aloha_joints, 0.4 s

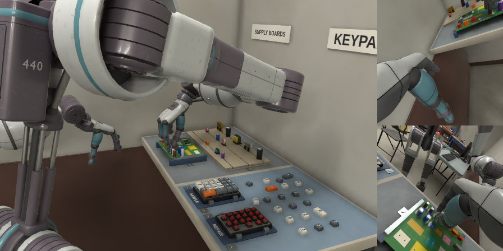R joints 84 20 -89 88 111 -86 -95, 526 81 61, -5 2 -100, -94 34 5, 0, tips 22 43 153, 24 70 155, 9 56 79. L joints -14 36 6 135 20 -64 22, 425 338 -13, 5 2 -100, -100 2 -5, 119, tips 21 14 152, 30 -130 154, 6 -130 154. Torso joints 534. Base. Camera -410 -621 528, 79 52 -32, 56 -83 2
[-0.239, 0.637, 0.104, 2.350, 0.356, -1.126, 0.382, 1.00, 0.021, 0.014, 0.152, 0.030, -0.130, 0.154, 0.006, -0.130, 0.154, 1.472, 0.344, -1.554, 1.539, 1.939, -1.493, -1.650, 0.00, 0.022, 0.043, 0.153, 0.024, 0.070, 0.155, 0.009, 0.056, 0.079, 0.534, 0.000, 0.000, 0.000]

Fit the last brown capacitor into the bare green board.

[-0.239, 0.637, 0.104, 2.350, 0.356, -1.126, 0.382, 1.00, 0.021, 0.013, 0.152, 0.030, -0.130, 0.154, 0.006, -0.130, 0.154, 1.468, 0.343, -1.555, 1.536, 1.936, -1.491, -1.654, 0.01, 0.022, 0.042, 0.153, 0.024, 0.071, 0.156, 0.009, 0.056, 0.079, 0.534, 0.000, 0.000, 0.000]
